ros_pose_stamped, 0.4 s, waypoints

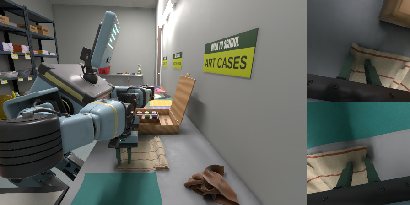R 364 -224 18, 0 8 -100, -99 -11 -1, 29. L 348 -45 17, 1 -4 -100, 99 11 1, 29. Base. Camera 495 -791 398, -3 97 -23, 100 3 2
right_pose: {position: {x: 0.3639, y: -0.2236, z: 0.0184}, orientation: {x: -0.743, y: 0.668, z: 0.027, w: 0.028}}
right_gripper: {position: 0.0289}
left_pose: {position: {x: 0.3477, y: -0.0447, z: 0.0167}, orientation: {x: 0.666, y: 0.746, z: -0.011, w: 0.017}}
left_gripper: {position: 0.0291}
base: {forward: 0.0000, left: 0.0000, turn_left: 0.000}

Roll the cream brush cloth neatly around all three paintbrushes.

right_pose: {position: {x: 0.3643, y: -0.2238, z: 0.0137}, orientation: {x: -0.743, y: 0.668, z: 0.027, w: 0.028}}
left_pose: {position: {x: 0.3483, y: -0.0441, z: 0.0131}, orientation: {x: 0.663, y: 0.749, z: -0.011, w: 0.017}}
base: {forward: 0.0000, left: -0.0001, turn_left: 0.000}
